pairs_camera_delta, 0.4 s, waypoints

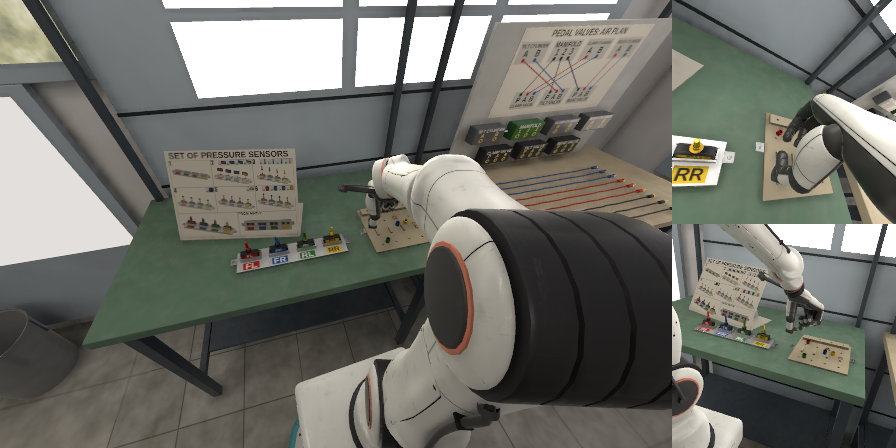R 121 -17 803, -2 71 71, 15 -70 70, 9, tips 24 45 155, 25 89 157, 9 62 105, -14 57 94, -31 56 85. Base. Camera 1492, 0 -72 -70

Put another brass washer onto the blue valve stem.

position x=+84 y=+0 z=+30 rotation rx=-0.1 ry=+19.0 rz=+17.3 thumb thumb_x=+0 thumb_y=+0 thumb_z=+0 index index_x=+0 index_y=+0 index_z=+0 middle middle_x=+0 middle_y=+0 middle_z=-1 little little_x=+1 little_y=+0 little_z=-1 | base forward=+0 left=+0 turn_left=+0.0
